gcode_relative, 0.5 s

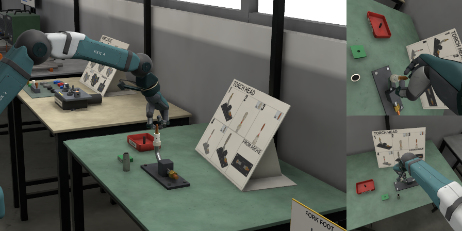R 692 -55 142, -19 -19 -96, 95 19 -23, 10, tips 18 29 106, 18 65 107, 7 44 74. Camera -448 -1491 693, 62 74 -26, 77 -64 1

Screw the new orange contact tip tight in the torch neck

G91 G1 X1.3 Y-0.1 Z-0.2 A-3.1 B9.0 C14.0 S10.1
